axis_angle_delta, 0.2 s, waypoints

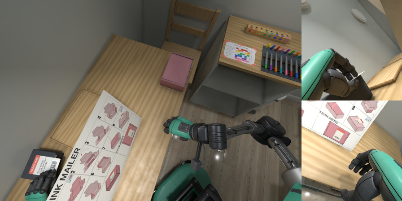R 460 -104 952, -6 -2 -100, 93 36 -6, 48, tips 15 15 124, 21 78 125, 4 78 125, -13 78 121, -28 81 109. L 675 405 878, 71 -53 -47, -37 29 -88, 3, tips 15 -37 124, 21 -55 125, 4 -55 126, -13 -53 122, -28 -53 109. Base. Camera 468 45 1570, 27 -25 -93, -64 -77 2

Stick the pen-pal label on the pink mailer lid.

right position: 0.0 0.0 0.0; gripper: 4.8; thumb: 0.0 0.0 0.0; index: 0.0 0.1 0.0; middle: 0.0 0.0 0.0; ring: 0.0 0.0 0.0; little: 0.0 0.0 0.0
left position: 0.0 0.0 -0.2; rotation: -0.01 1.00 -0.04 0.2; gripper: 0.1; thumb: 0.0 -0.4 0.0; index: 0.0 0.0 0.0; middle: 0.0 -0.1 0.0; ring: 0.0 0.0 0.0; little: 0.0 0.0 0.0
base: 0.0 0.0 0.0
